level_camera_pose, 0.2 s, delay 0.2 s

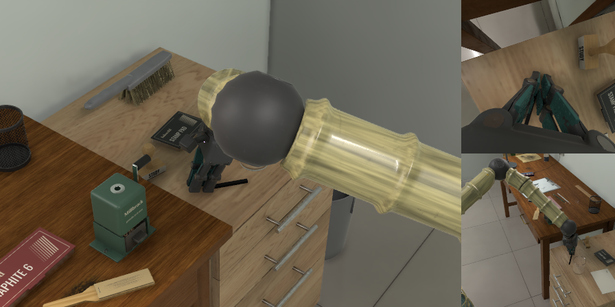R -50 1032 1169, -28 96 4, -27 -11 96, 6. Camera 1056, 1 63 77, 100 -1 0
R487758542472596504473489596006

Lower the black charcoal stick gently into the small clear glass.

R488757543470595504474488596007
